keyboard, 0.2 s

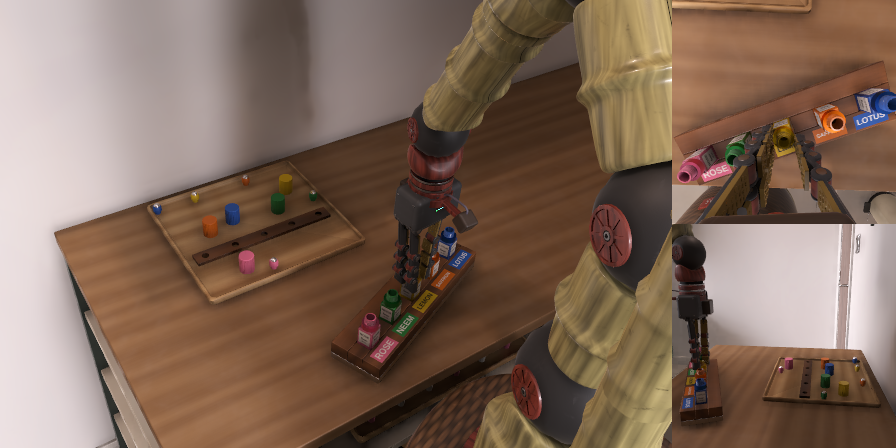R 161 783 813, 0 100 1, 79 0 61, 25. Base. Camera 878, 3 65 76, 100 -4 0

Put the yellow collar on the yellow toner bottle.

> z10
